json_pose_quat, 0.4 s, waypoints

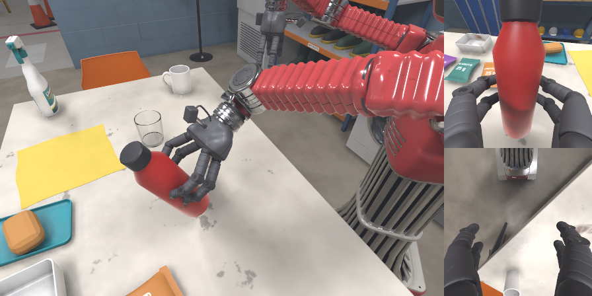R 544 1 196, 0 0 -100, 0 100 0, 126, tips 18 -74 147, 18 74 147, -18 74 147, -18 -74 147. L 607 534 156, 44 69 -57, 83 -56 -4, 57, tips 19 37 146, 18 -36 146, -18 -37 146, -18 37 146. Camera 402 799 532, 27 -70 -67, -94 -35 -1
{"right": {"position": [0.544, 0.001, 0.196], "rotation": [0.002, 0.001, -1.000, 0.000], "gripper": 0.126, "thumb": [0.018, -0.074, 0.147], "index": [0.018, 0.074, 0.147], "middle": [-0.018, 0.074, 0.147], "ring": [-0.018, -0.074, 0.147]}, "left": {"position": [0.607, 0.534, 0.156], "rotation": [0.234, -0.788, -0.406, -0.399], "gripper": 0.057, "thumb": [0.019, 0.037, 0.146], "index": [0.018, -0.036, 0.146], "middle": [-0.018, -0.037, 0.146], "ring": [-0.018, 0.037, 0.146]}}

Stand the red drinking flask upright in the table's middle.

{"right": {"position": [0.544, 0.002, 0.196]}, "left": {"position": [0.629, 0.557, 0.145], "rotation": [0.301, -0.701, -0.390, -0.516], "gripper": 0.042, "thumb": [0.018, 0.001, 0.134], "index": [0.018, 0.014, 0.124], "middle": [-0.018, 0.014, 0.123], "ring": [-0.018, -0.015, 0.122]}}
